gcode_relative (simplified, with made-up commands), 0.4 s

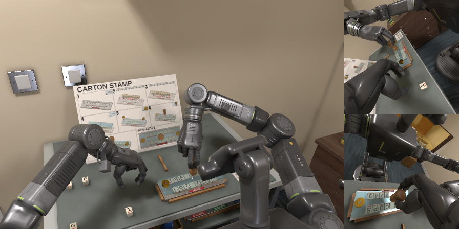R 449 -20 123, -1 -2 -100, -86 52 0, 28, tips 15 25 124, 24 68 125, 6 68 125, -10 42 56, -22 42 51. L 437 202 110, 0 0 -100, -8 100 0, 33, tips 15 -23 124, 24 -71 126, 7 -71 126, -10 -41 65, -21 -39 59. Base. Camera -158 330 723, 78 -34 -52, -38 -93 4

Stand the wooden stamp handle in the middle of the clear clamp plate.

T1 G91 G1 X0.1 Y0.5 Z-10.0 A0.0 B0.0 C0.0 S12.7
T2 G91 G1 X0.0 Y0.0 Z0.0 A0.0 B0.0 C0.0 S33.4
